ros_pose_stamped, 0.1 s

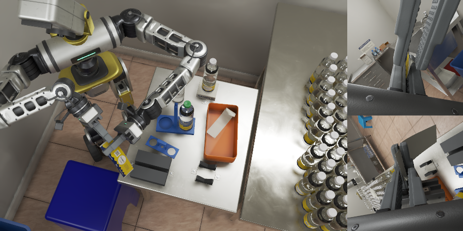R 479 -63 375, 72 26 -64, -61 -22 -76, 11. L 512 -83 355, 34 -94 0, -60 -22 -77, 2. Base. Camera 932 -62 1393, -38 20 -90, 47 88 0
right_pose: {position: {x: 0.4788, y: -0.0627, z: 0.3753}, orientation: {x: -0.742, y: 0.521, z: -0.241, w: 0.346}}
right_gripper: {position: 0.0112}
left_pose: {position: {x: 0.5117, y: -0.0828, z: 0.3549}, orientation: {x: 0.352, y: -0.614, z: 0.696, w: 0.124}}
left_gripper: {position: 0.0017}
base: {forward: 0.0000, left: 0.0000, turn_left: 0.000}

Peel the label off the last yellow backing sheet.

left_pose: {position: {x: 0.5117, y: -0.0828, z: 0.3549}, orientation: {x: 0.352, y: -0.614, z: 0.696, w: 0.123}}
left_gripper: {position: 0.0005}
